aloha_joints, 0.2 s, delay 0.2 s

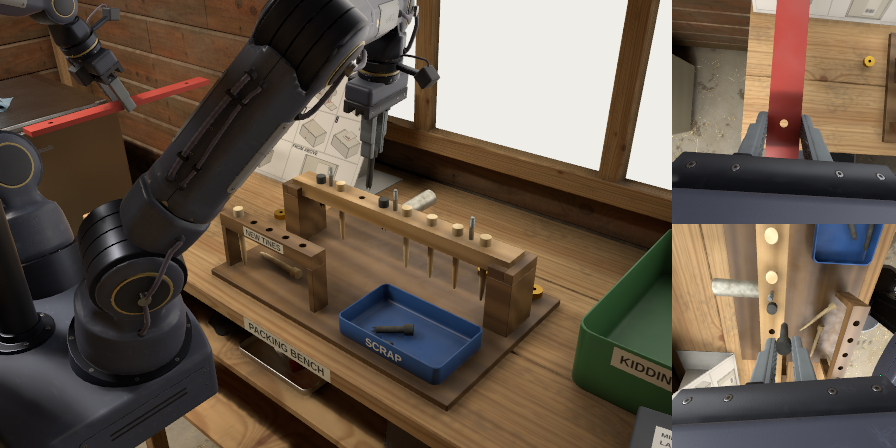R joints 22 31 43 82 -34 81 108, 501 -196 1088, 1 12 -99, -99 -14 -2, 16. L joints 7 -14 -7 121 -19 45 -9, 364 336 1093, 42 0 -91, -1 -100 0, 36. Torso joints 541. Base. Camera -239 -841 1492, 62 62 -48, 69 -72 -4
[0.117, -0.251, -0.122, 2.113, -0.325, 0.784, -0.156, 0.32, 0.378, 0.535, 0.757, 1.434, -0.585, 1.405, 1.877, 0.15, 0.541, 0.000, 0.000, 0.000]

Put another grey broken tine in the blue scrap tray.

[0.116, -0.253, -0.120, 2.109, -0.326, 0.789, -0.153, 0.22, 0.826, 0.456, 0.822, 1.580, -0.337, 1.252, 1.549, 0.08, 0.540, 0.000, 0.000, 0.000]
